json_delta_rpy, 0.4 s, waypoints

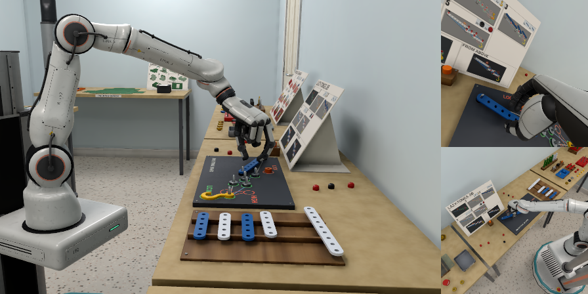R 525 391 45, 5 1 -100, 100 -1 5, 31, tips 21 38 177, 34 91 178, 9 91 178, -13 60 80, -32 60 72. Base. Camera 937 -797 372, -40 89 -24, 91 41 1

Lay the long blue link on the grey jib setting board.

{"arm": {"position": {"x": -21.6, "y": 31.9, "z": 6.0}, "rotation": {"roll": -0.2, "pitch": 0.1, "yaw": 0.0}, "grip": 0.21, "thumb": {"thumb_x": 0.1, "thumb_y": 3.0, "thumb_z": 0.0}, "index": {"index_x": 0.0, "index_y": -0.3, "index_z": 0.0}, "middle": {"middle_x": 0.0, "middle_y": 0.5, "middle_z": 0.0}, "ring": {"ring_x": -0.2, "ring_y": -2.9, "ring_z": 11.2}, "little": {"little_x": 1.8, "little_y": -4.0, "little_z": 7.9}}}
